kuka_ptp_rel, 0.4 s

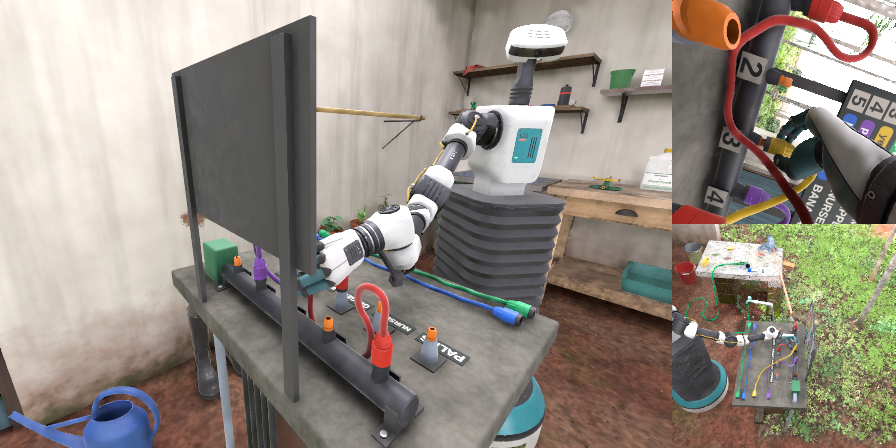R joints 43 37 35 -46 -36 7, 519 -764 105, -24 -89 -38, 96 -28 5, 19, tips 14 32 123, 24 67 125, 6 65 124, -10 43 56, -22 41 51. Torso joints 337. Base. Camera 1010 -754 358, -95 13 -29, 13 99 2

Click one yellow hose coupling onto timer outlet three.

PTP_REL {A1 -2.24, A2 0.30, A3 -3.94, A4 -11.62, A5 3.91, A6 17.28}
GRIP(3.8)
SET_thumb({thumb_x -0.9, thumb_y 1.3, thumb_z -1.0})
SET_middle({middle_x -0.5, middle_y -2.8, middle_z -1.0})
